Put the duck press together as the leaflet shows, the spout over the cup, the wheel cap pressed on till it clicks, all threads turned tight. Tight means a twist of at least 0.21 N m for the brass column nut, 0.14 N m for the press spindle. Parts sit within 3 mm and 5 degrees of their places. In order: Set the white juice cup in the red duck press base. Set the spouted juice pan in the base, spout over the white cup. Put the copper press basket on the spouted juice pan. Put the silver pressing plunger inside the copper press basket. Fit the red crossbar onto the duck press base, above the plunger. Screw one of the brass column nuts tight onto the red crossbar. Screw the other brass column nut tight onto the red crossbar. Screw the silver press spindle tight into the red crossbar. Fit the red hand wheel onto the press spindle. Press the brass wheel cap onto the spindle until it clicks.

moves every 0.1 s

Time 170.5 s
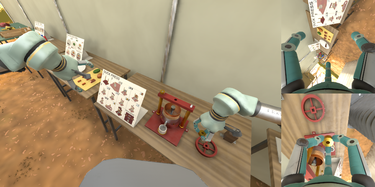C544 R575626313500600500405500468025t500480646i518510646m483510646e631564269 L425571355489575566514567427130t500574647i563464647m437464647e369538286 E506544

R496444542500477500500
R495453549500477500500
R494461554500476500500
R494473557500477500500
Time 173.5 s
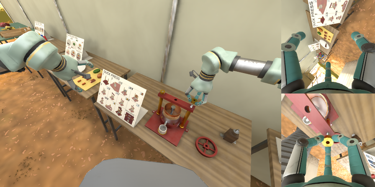C544 R572609348500600500597500475025t500479646i518510646m482510646e613540291 L425571355489575566514567427130t500574647i563464647m437464647e369538286 E506544

R501517498
R500514498
R500508498501500501500
R500503498
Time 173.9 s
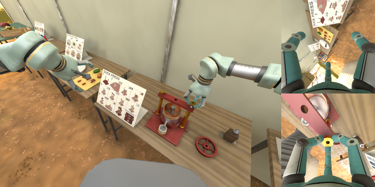C544 R572614348500600500597500475025t500479646i518510646m482510646e614543291 L425571355489575566514567427130t500574647i563464647m437464647e369538286 E506544

hold
R500498499500500500500
hold
hold
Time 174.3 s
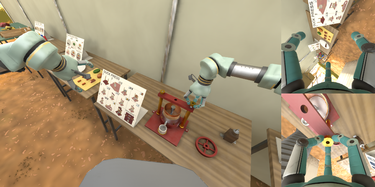C544 R572614348500600500597500475025t500479646i518510646m482510646e614544291 L425571355489575566514567427130t500574647i563464647m437464647e369538286 E506544

R500502499t500516492i484487490
R500505499
R500507499
R500506499500504500500
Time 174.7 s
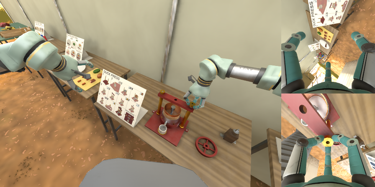C544 R572616348500600500597500475025t500479646i518510646m482510646e614545292 L425571355489575566514567427130t500574647i563464647m437464647e369538286 E506544

R500504499500523500500
R499502498500545500500
R499500499500562500500
R499500499500569500500
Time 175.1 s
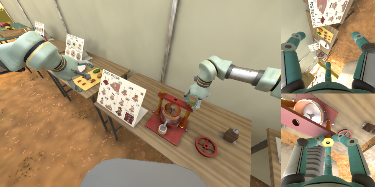C544 R572617348500600500573500431025t500480646i518510646m483511646e614547292 L425571355489575566514567427130t500574647i563464647m437464647e369538286 E506544

R500500499500570500500
R500500499500571499500
R500500499500571499500m514486491
R500500499500570500500
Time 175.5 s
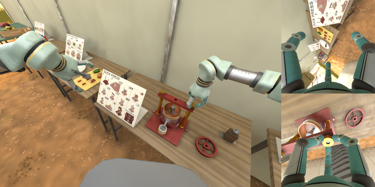C544 R572617348500600500498500400025t500480646i518510646m483511646e614551292 L426571355489575566514567427130t500574647i563464647m437464647e369538286 E506544

R500500499500570500500
R500500499500570500500
R500500499500570500500
R500500499500570500500
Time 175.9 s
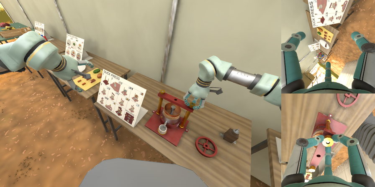C544 R572617348500600500425500434025t500480646i518509646m483510646e614555291 L426571355489575566514567427130t500574647i563464647m437464647e369538286 E506544

R500500499500570500500
R500500499500570500500
R501500499500570500500
R501500499500570500500
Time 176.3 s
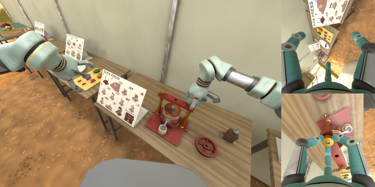C544 R572617348500600500401500510025t500479646i518509646m483510646e614559291 L426571355489575566514567427130t500574647i563464647m437464647e370538286 E506544

R501500499500570500500
R501500498500570500500
R501500498500570500500
R500500498500567500500t500513494i487491493m510490494
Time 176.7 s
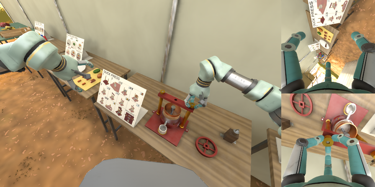C544 R572617348500600500440500580025t500479646i518509646m483510646e613564291 L426571355489575566514567427130t500574647i563464647m437464647e369538286 E506544

R500500498500547500500t500504498i496497498m504496498
Rt500499500i501500500m499500500
Rt500498500i502501500m498501500
Rt500497500i503501500m497501500
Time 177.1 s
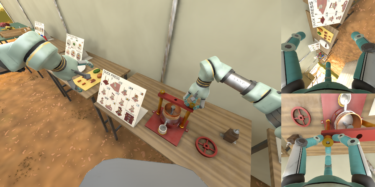C544 R572617348500600500468500595029t500477646i520510646m481511646e613567291 L425571355489575566514567427130t500574647i563464647m437464647e369538286 E506544

Rt500496500i504502500m497502500
Rt500495500i505503500m495503500
Ri504503500
R501499499500496500500
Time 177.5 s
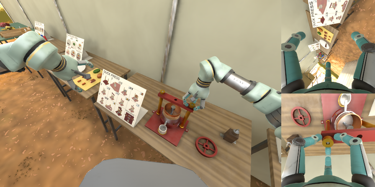C544 R572618348500600500467500594040t500472646i525513646m476514646e613567291 L425571355489575566514567427130t500574647i563464647m437464647e369538286 E506544

R501499499500476500500t500499500i501502500
R501498499500454500500
R500498498500438500500
R500498499500432500500
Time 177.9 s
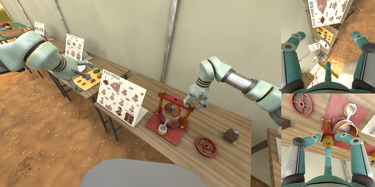C544 R572618348500600500425501566041t500471646i525514646m475514646e613564291 L425571355489575566514567427130t500574647i563464647m437464647e369538286 E506544

R500499498500431500500
R501498499500430501500
R501498499500430501500
R501498499500430500500
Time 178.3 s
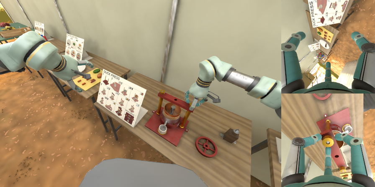C544 R572617348500600499401500489041t500471646i525514646m475514646e614559291 L425571355489575566514567427130t500574647i563464647m437464647e369538286 E506544

R500499499500430500500
R500498499500430500500
R500499499500430500500
R500498498500430500500
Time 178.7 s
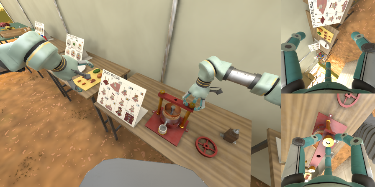C544 R572617348500600500441500419041t500471646i525514646m475514646e614554291 L425571355489575566514567427130t500574647i563464647m437464647e369538286 E506544

R500498498500430500500
R500498498500430501500
R500498499500430501500
R501499499500430500500
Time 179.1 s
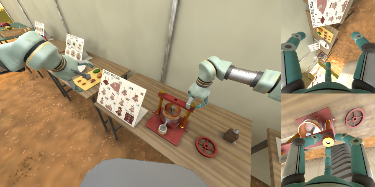C544 R572617348500600500520500402041t500471646i525514646m475514646e614550292 L426571355489575566514567427130t500574647i563464647m437464647e369538286 E506544

R501499499500430500500
R500499498500430500500
R500498498500430500500
R500498498500430500500
